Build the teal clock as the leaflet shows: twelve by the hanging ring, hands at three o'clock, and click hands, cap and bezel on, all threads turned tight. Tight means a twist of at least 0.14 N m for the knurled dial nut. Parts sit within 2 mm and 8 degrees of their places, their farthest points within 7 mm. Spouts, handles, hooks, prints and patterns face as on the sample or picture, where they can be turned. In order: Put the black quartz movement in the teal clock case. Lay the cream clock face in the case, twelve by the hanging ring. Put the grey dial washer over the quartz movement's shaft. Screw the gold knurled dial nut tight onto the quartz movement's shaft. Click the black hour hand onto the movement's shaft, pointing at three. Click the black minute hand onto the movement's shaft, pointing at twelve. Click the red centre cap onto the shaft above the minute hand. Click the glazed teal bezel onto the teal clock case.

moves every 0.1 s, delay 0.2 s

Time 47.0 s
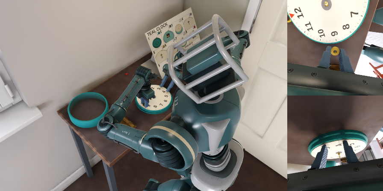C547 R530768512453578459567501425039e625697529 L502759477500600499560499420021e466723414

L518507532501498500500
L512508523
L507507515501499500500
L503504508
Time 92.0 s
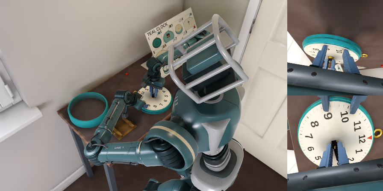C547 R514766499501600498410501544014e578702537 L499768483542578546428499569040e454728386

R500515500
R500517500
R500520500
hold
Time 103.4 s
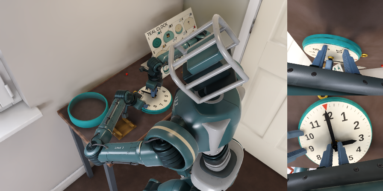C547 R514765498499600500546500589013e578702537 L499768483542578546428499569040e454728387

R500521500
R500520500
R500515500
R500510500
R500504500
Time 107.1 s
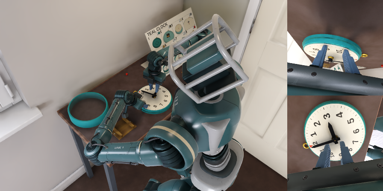C547 R514756498500600500583500445025e578700537 L499768483542578546428499569040e454728386

R500500500500507500500
R500501501500507500500e500498500
R500501501500507500500
R500500500500507500500
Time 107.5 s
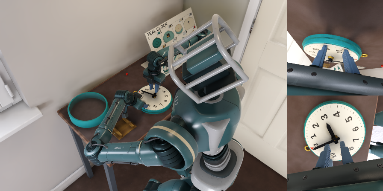C547 R514756498500600500577500436025e578700537 L499768483542578546428499569040e454728386

R499499499500506500500e500512499
R498500499500506500500e500527497
R498501499500506500500e499540493
R496499498501504501500e494556485
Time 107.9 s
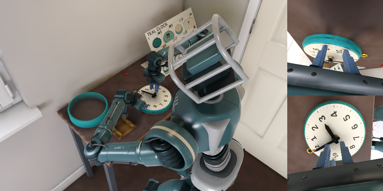C547 R514755498500600500570500429025e578701537 L499768483542578546428499569040e454728386

R498499499500506501500e494570475
R499502506499507500500e498552478
R496504514500504499500e500514493
R486504521501502500500e498486506
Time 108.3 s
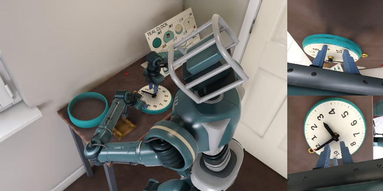C547 R513755498499600500564501423025e577724531 L499768483543578546428499569040e454728386

R477505529500502500500e495482508
R475505533500507501500e493489504
R476504531500513504500
R477504529500517505500
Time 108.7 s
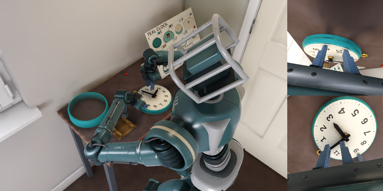C547 R508757507500600500560500420025e576725530 L499768483542578546428499569040e454728386

R478504528500519505500
R478504527500519505500
R478504527500519505500e490505495
R478504528499519505500e486516489
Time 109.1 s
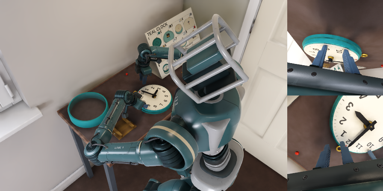C547 R498759520494600500539502408025e573724530 L499768483542578546428499569040e454728386

R478504527498518505500e482523483
R479506528498518504500e479520482
R478507529498518504500e478514483
R477509530499514504500e477505487
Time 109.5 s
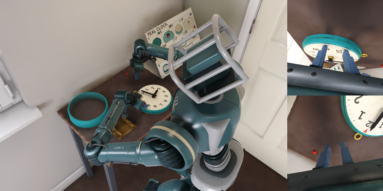C547 R489760532487599501511502401025e567729526 L499768483542578546428499569040e454728386

R476512531500507502500
R479510527
R485507520
R491504512
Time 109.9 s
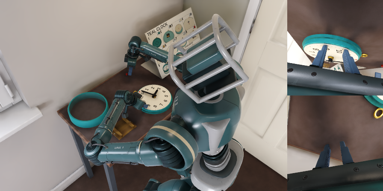C547 R479764545483599501491499400025e557731520 L499768483542578546428499569040e454728386

hold
hold
hold
R500501500
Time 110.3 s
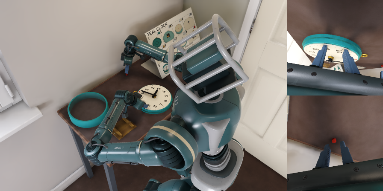C547 R475766550483599501491500400025e551727520 L499768483543578546428499569040e454728386

R501506501500501500500
R501511502
R500513502
R499513501
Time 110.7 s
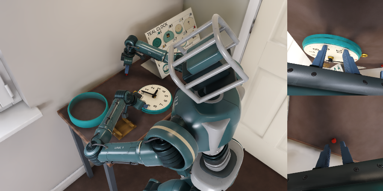C547 R475767550483598501491500400025e552728520 L499768483542578546428499569040e454728386

R499513501
R498511501
R498506500
R499502500
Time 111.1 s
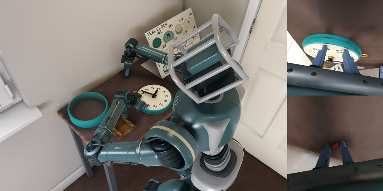C547 R475772551483598501491500400025e552729519 L499768483542578546428499569040e454728386

hold
R500500500500500500474
hold
hold
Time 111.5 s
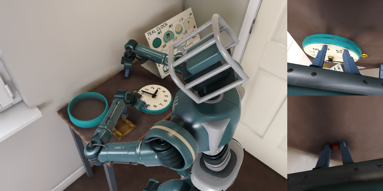C547 R475774551483598501491500400025e551730518 L499768483542578546428499569040e454728386

hold
hold
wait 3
R500493500
R501484499500499500500
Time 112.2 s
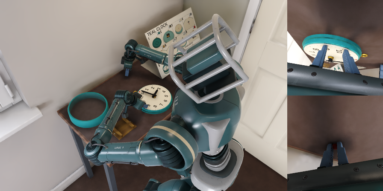C547 R475774551483598501491500400012e552730518 L499768483542578546428499569040e454728386

R506477492500496500500
R514475482500492500500
R523480470500488499500
R530487461499484499500
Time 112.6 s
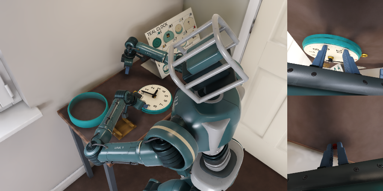C547 R476768549482598501493500400012e553729520 L499768483543578546428499569040e454728386

R533491457499481499500
R534491457499481499500
R534491456499481499500
R533492456499481499500
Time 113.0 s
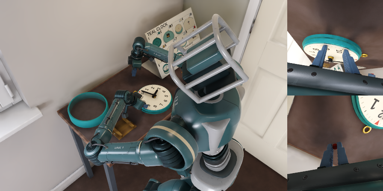C547 R487760534483598498516501401012e565734522 L499768483542578546428499569040e454728386

R533496456499481499500e528496509
R533501457499482499500e530492511
R531506461498483500500e526497505
R526509466498486500500
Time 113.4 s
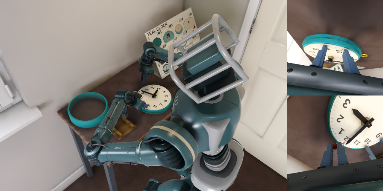C547 R502757515484599494542501409012e577736524 L499768483543578546428499569040e454728386

R519508475499490500500
R512506484499493500500
R506503492
hold
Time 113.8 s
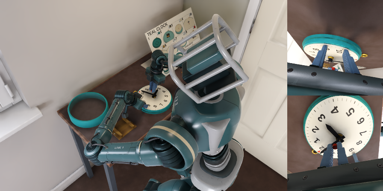C547 R513760500486598490560501420012e587736525 L499768483542578546428499569040e454728386

hold
hold
R499500501500499500500
R499501501
R500504501
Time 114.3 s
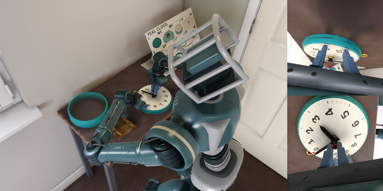C547 R515760498486598489562500422012e588737525 L499768483542578546428499569040e454728386

R500507501
R500505501500497500500
R500502500500493500500
R500501500500491500500
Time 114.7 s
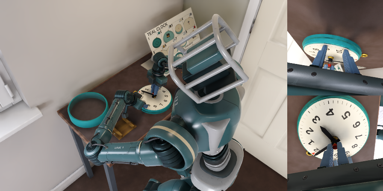C547 R515762499486598489563500422012e588737525 L499768483542578546428499569040e454728386

R500501501500491500500
R500501501500491500500
R500501500500491500500
R500501500500490500500
